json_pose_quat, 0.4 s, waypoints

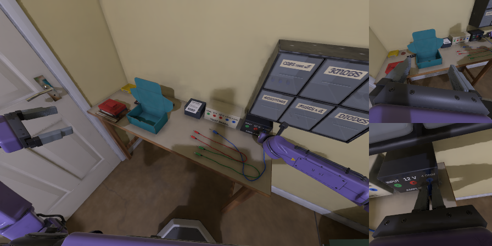R 575 -407 847, 75 -32 -58, -39 -92 0, 13. L 388 432 1097, 81 -49 -32, -58 -77 -28, 94. Base. Camera 129 5 1387, 69 4 -73, 6 -100 0
{"right": {"position": [0.575, -0.407, 0.847], "rotation": [0.093, 0.870, -0.178, 0.451], "gripper": 0.013}, "left": {"position": [0.388, 0.432, 1.097], "rotation": [0.073, 0.742, -0.334, 0.577], "gripper": 0.094}, "base": [0.000, 0.000, 0.000]}

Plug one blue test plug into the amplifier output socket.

{"right": {"position": [0.598, -0.416, 0.847], "rotation": [0.090, 0.871, -0.174, 0.451], "gripper": 0.000}, "left": {"position": [0.389, 0.432, 1.097]}, "base": [0.000, 0.000, 0.001]}
